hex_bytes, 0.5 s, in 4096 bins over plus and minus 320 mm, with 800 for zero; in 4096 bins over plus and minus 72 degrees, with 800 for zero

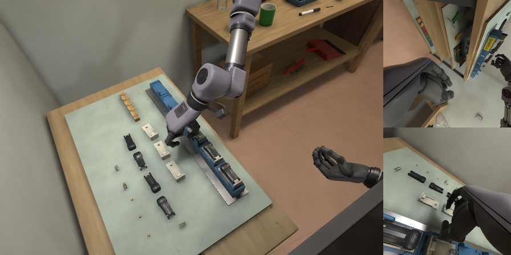R -59 621 438, 0 100 0, -92 0 -39, 17, tips 15 24 109, 23 68 110, 5 44 73, -11 40 65, -27 38 59. L 371 666 411, -60 -40 69, 51 -86 -6, 10, tips 15 -34 124, 22 -59 125, 5 -59 125, -12 -60 122, -31 -61 110. Base. Camera 707, -4 78 62, 100 5 0

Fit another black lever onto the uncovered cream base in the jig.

A56A1C8368068077D4CF78008008008008008008008008008017FE807800800800800800800800800800E67800800800800800800800800800800800800800800800800800800
